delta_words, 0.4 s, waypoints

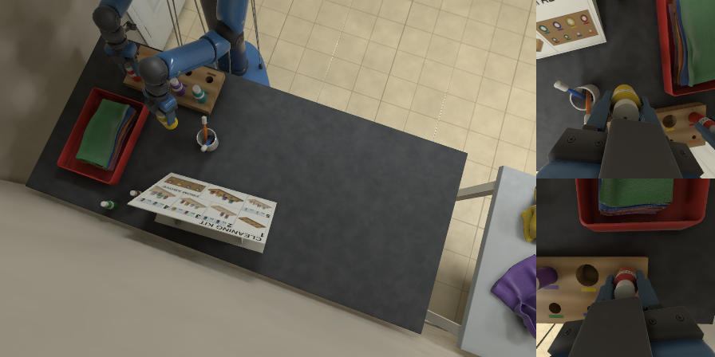R -516 1099 608, -4 97 -25, -99 0 17, 38. L -348 1000 390, -17 97 -20, -77 0 64, 49. Base. Camera 1188, 0 98 18, 100 0 0

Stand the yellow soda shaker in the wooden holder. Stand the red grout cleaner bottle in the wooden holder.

R right 0 tipaway 0 open 22 L up 1 away 1 tipaway 0 close 10 B500500500
